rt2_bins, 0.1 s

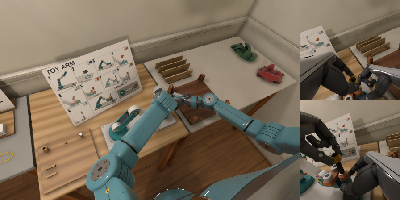R 532 -95 73, 0 87 -49, 100 -1 0, 11, tips 15 27 124, 15 63 125, 7 45 63. L 532 -86 150, 1 -43 -90, -100 2 -2, 9, tips 15 -29 125, 16 -62 126, 6 -45 63. Base. Camera 181 235 771, 49 -33 -81, -47 -88 7

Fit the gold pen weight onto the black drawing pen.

0 128 128 128 128 128 128 255 128 128 128 128 128 128 128 128 128 128 128 128 128 128 128 255 128 128 128 128 128 128 128 128 128 128 128 128
